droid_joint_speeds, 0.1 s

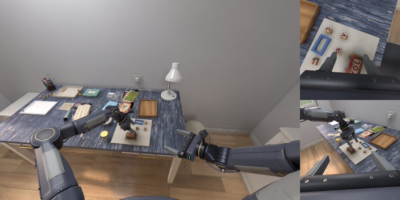R joints 19 12 -1 143 95 49 20, 377 -111 270, 56 76 -33, 79 -61 -6, 110. L joints 38 72 61 81 121 -55 -50, 577 121 91, 10 -50 -86, -98 -19 0, 68. Torso joints 521. Camera 57 1 795, 76 1 -65, 1 -100 0

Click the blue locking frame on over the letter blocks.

[0.00, 0.00, 0.00, 0.00, 0.00, 0.00, 0.00, 0.00, -0.44, -0.29, -0.62, 0.09, -0.49, 0.91, 2.11, 0.31, 0.000]
